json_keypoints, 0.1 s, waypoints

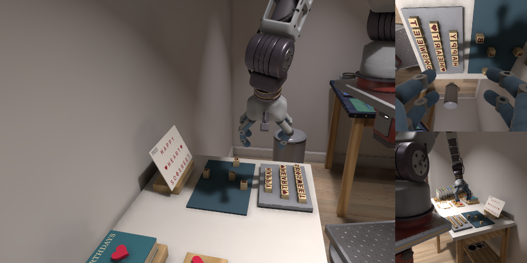R 624 200 171, -9 -39 -92, 97 -25 1, 70, tips 18 -42 147, 18 43 147, -18 42 147, -18 -42 147. Base. Camera 800 862 491, 0 -92 -40, -100 3 -6
{"arm": {"points": [634.8, 246.8, 281.1, 580.5, 211.6, 170.5, 667.2, 188.9, 171.5], "thumb": [18.2, -42.5, 146.5], "index": [18.4, 43.1, 146.7], "middle": [-18.4, 41.8, 146.5], "ring": [-18.4, -41.5, 146.5]}, "base": [0.0, 0.0, 0.000]}

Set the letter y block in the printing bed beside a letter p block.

{"arm": {"points": [639.1, 246.0, 291.5, 582.9, 211.2, 181.7, 670.2, 187.6, 181.7], "thumb": [18.2, -43.3, 146.5], "index": [18.4, 43.3, 146.7], "middle": [-18.4, 43.2, 146.5], "ring": [-18.4, -42.7, 146.5]}, "base": [-0.1, 0.0, 0.000]}
